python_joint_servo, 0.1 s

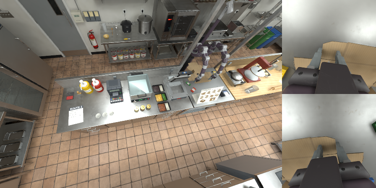R joints -1 71 28 52 7 29 -6, 523 -170 14, 0 6 -100, 0 -100 -6, 45. L joints 0 73 23 58 8 26 -6, 520 175 14, 0 -6 -100, 1 -100 6, 46. Torso joints 944. Base. Camera 1306 -1551 1540, -41 14 -90, 21 98 6
right.servo_j([-0.011, 1.241, 0.496, 0.902, 0.128, 0.505, -0.102])
right.gripper.move(0.045)
left.servo_j([-0.002, 1.267, 0.403, 1.009, 0.132, 0.461, -0.108])
left.gripper.move(0.046)
torso.move(0.944)
base.move(0.000, 0.000, 0.000)

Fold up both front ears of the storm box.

right.servo_j([-0.015, 1.231, 0.500, 0.907, 0.153, 0.505, -0.123])
right.gripper.move(0.043)
left.servo_j([-0.005, 1.258, 0.407, 1.014, 0.163, 0.457, -0.133])
left.gripper.move(0.042)
